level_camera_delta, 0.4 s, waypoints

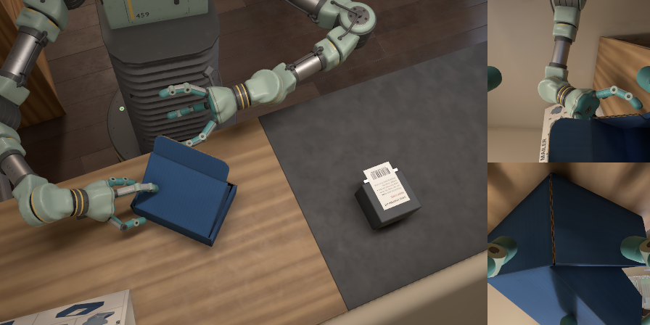R -179 1102 371, 76 59 29, 2 -46 89, 96, tips 0 -57 147, 49 29 147, -47 27 146. L -102 976 525, -94 7 -34, -14 82 56, 124, tips 0 70 146, 60 -35 147, -61 -35 147. Base. Camera 2024, 6 92 39, 100 -6 0

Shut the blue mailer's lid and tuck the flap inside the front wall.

R500503501499499501485i501500500m509499501 L489488476499500500502t500500500i501500500m499496500 B500500500
